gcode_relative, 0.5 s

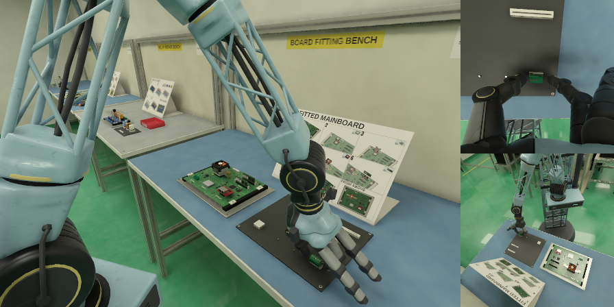R 388 -416 35, 18 -17 -97, -55 -84 4, 38, tips 0 -32 176, 30 123 159, 0 29 178, -30 124 157. Base. Camera -105 -378 527, 86 30 -41, 31 -95 -5

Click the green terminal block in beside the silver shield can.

G91 G1 X-0.1 Y-0.1 Z-2.4 A0.0 B0.0 C0.0 S32.4
M100 (thumb) 0.0 5.3 -0.1
M100 (middle) 0.0 -3.9 -0.2
